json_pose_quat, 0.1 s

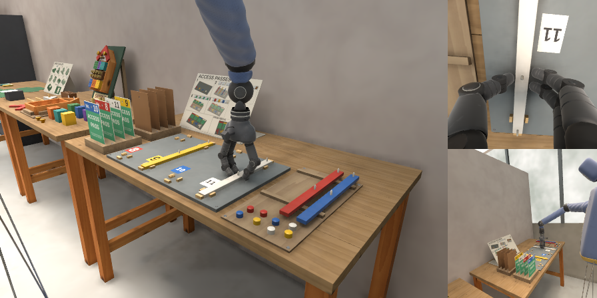R 766 -440 22, -3 -1 -100, -10 99 -1, 32, tips 0 -28 176, 15 27 178, -15 26 177. Base. Camera 112 -1090 444, 63 70 -35, 74 -67 -1
{"arm": {"position": [0.766, -0.440, 0.022], "rotation": [0.013, 0.050, -0.999, 0.006], "gripper": 0.032, "thumb": [0.000, -0.028, 0.176], "index": [0.015, 0.027, 0.178], "middle": [-0.015, 0.026, 0.177]}, "base": [0.000, 0.000, 0.000]}

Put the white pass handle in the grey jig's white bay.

{"arm": {"position": [0.766, -0.439, 0.029], "rotation": [0.014, 0.050, -0.999, 0.006], "gripper": 0.034, "thumb": [0.000, -0.028, 0.175], "middle": [-0.015, 0.030, 0.178]}}
